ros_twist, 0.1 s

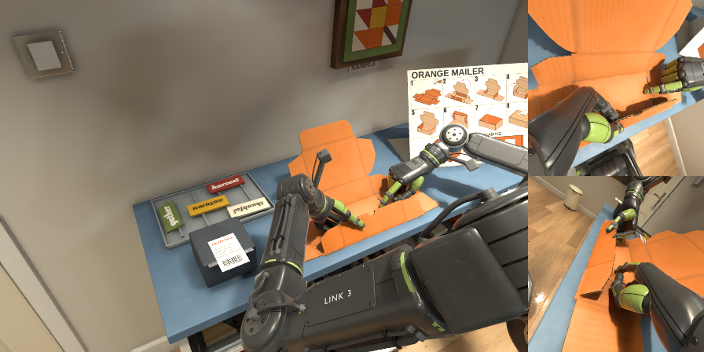R 457 -109 -4, -2 22 -98, 19 96 21, 0, tips 33 78 94, 29 108 122, 6 40 64, -10 37 59, -22 37 55. L 413 65 36, -53 -71 -46, -77 17 62, 0, tips 14 -41 124, 16 -53 125, 5 -53 124, -13 -51 122, -27 -50 110. Base. Camera -55 514 620, 75 -33 -58, -42 -90 -4

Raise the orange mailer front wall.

right_twist: {linear: {x: -0.004, y: 0.001, z: 0.002}, angular: {x: 0.00, y: 0.00, z: 0.00}}
right_gripper: {position: 0.000}
right_thumb: {thumb_x: 0.000, thumb_y: 0.000, thumb_z: 0.000}
right_index: {index_x: -0.009, index_y: 0.004, index_z: -0.006}
right_middle: {middle_x: 0.000, middle_y: 0.000, middle_z: 0.000}
right_ring: {ring_x: 0.000, ring_y: 0.000, ring_z: 0.000}
right_little: {little_x: 0.000, little_y: 0.000, little_z: 0.000}
left_twist: {linear: {x: 0.000, y: 0.000, z: 0.000}, angular: {x: 0.00, y: 0.00, z: 0.00}}
left_gripper: {position: 0.000}
left_thumb: {thumb_x: 0.000, thumb_y: 0.000, thumb_z: 0.000}
left_index: {index_x: 0.000, index_y: 0.000, index_z: 0.000}
left_middle: {middle_x: 0.000, middle_y: 0.000, middle_z: 0.000}
left_ring: {ring_x: 0.000, ring_y: 0.000, ring_z: 0.000}
left_little: {little_x: 0.000, little_y: 0.000, little_z: 0.000}
cmd_vel: {linear: {x: 0.000, y: 0.000}, angular: {z: 0.00}}
